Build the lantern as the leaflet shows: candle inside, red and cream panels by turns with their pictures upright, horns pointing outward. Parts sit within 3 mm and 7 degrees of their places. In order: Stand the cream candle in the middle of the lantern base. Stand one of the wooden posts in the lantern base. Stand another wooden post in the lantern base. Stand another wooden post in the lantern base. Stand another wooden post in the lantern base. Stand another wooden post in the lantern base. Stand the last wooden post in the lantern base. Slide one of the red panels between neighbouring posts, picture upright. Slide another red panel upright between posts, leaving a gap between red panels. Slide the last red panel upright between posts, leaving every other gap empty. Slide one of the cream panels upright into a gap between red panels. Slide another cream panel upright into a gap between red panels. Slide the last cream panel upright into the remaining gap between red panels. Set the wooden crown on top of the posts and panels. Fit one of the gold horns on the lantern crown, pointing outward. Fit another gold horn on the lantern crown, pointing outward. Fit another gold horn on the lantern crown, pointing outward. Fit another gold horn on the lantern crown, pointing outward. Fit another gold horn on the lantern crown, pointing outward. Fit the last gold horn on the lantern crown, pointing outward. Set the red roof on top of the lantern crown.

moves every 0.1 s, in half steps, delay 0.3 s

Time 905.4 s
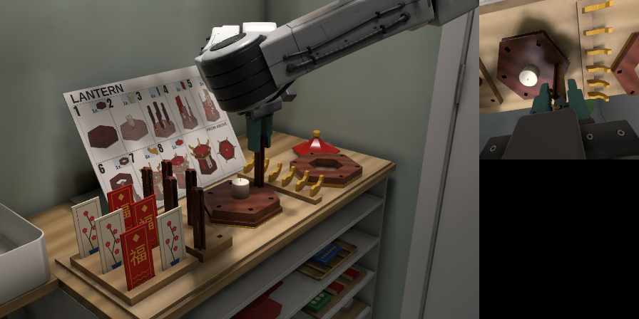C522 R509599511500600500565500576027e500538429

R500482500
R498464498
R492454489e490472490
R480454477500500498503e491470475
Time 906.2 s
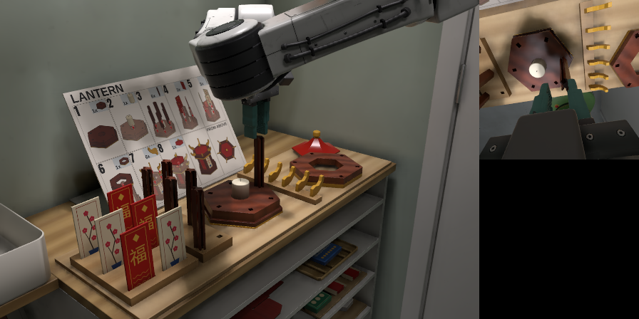C522 R505589506500600500565500576029e499532423

R421504411e522488423
R423508414e524490433
R433510425e522492445
R446514439e517494460
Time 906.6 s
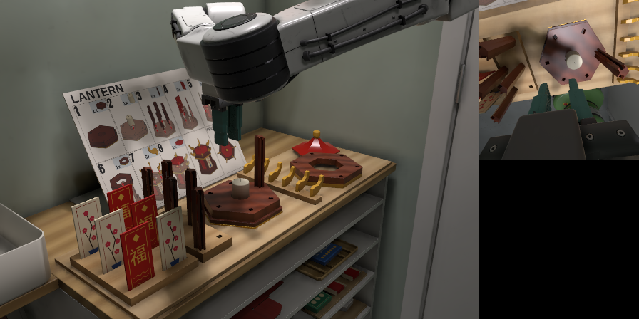C522 R489588487500600500566500575030e503529406

R462516458e512502477
R477516474e510506486
R490510490
R497504496
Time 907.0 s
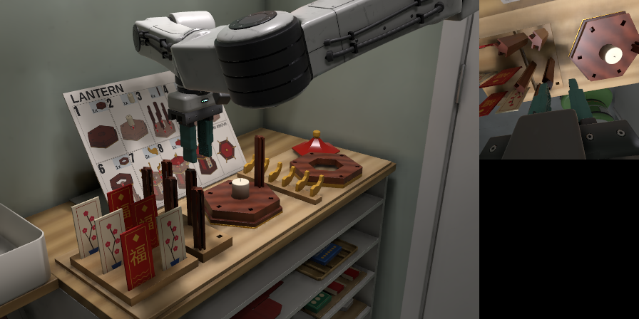C522 R477591473500600500566500575030e507528397

R500500500
hold
hold
hold
hold
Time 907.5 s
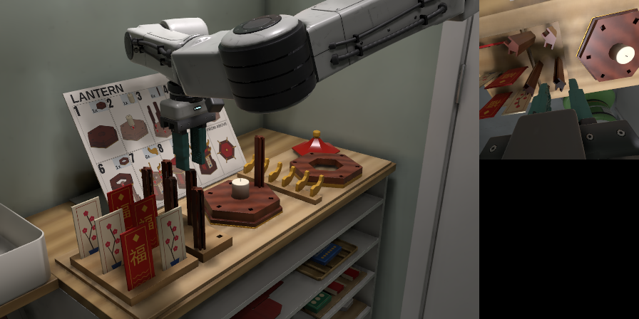C522 R476593472500600500566500575030e508529396

R500500502
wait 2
R500498500
hold
R500508500
R500528500
R500540500
R502540498
